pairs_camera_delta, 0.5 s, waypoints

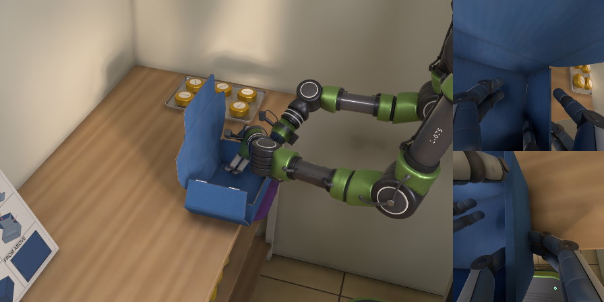R 95 27 1788, -54 71 46, 29 -35 89, 4, tips 0 -14 144, 12 6 144, -12 8 144. L 22 4 1737, -41 23 88, 28 -89 36, 80, tips 0 49 145, 12 -48 147, -12 -48 147. Base. Camera 1094, 4 -81 -59

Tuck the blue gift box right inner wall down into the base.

R: position x=+1 y=+4 z=+0 rotation rx=+8.3 ry=+2.2 rz=-1.6 grip=-4 thumb thumb_x=+0 thumb_y=+6 thumb_z=-2 index index_x=+0 index_y=-4 index_z=-2 middle middle_x=+0 middle_y=-6 middle_z=-2 | L: position x=-1 y=+13 z=+9 rotation rx=-0.1 ry=+0.4 rz=+0.2 grip=+1 thumb thumb_x=+0 thumb_y=+0 thumb_z=+0 index index_x=+0 index_y=+0 index_z=+0 middle middle_x=+0 middle_y=+0 middle_z=+0 | base forward=+0 left=+0 turn_left=+0.0
